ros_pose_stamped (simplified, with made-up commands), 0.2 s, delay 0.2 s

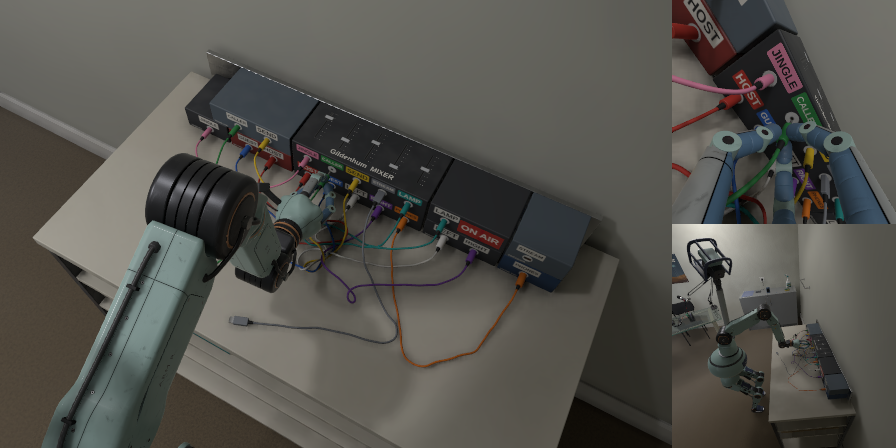R 646 74 81, 96 8 -27, 21 -85 48, 7, tips 0 -12 146, 10 5 146, -10 6 146. Base. Camera 63 -262 1046, 46 24 -86, 48 -88 2
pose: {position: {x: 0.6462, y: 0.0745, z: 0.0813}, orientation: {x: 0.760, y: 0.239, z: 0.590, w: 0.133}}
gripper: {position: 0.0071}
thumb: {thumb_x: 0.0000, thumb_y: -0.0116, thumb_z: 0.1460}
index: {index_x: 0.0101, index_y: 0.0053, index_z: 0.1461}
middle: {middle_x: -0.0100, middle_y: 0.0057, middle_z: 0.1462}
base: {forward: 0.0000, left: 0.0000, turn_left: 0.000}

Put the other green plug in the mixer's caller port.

pose: {position: {x: 0.6567, y: 0.0751, z: 0.0812}, orientation: {x: 0.768, y: 0.237, z: 0.580, w: 0.132}}
gripper: {position: 0.0000}
thumb: {thumb_x: 0.0000, thumb_y: -0.0012, thumb_z: 0.1410}
index: {index_x: -0.0033, index_y: -0.0016, index_z: 0.1382}
middle: {middle_x: 0.0028, middle_y: -0.0020, middle_z: 0.1383}
base: {forward: 0.0001, left: 0.0000, turn_left: 0.000}
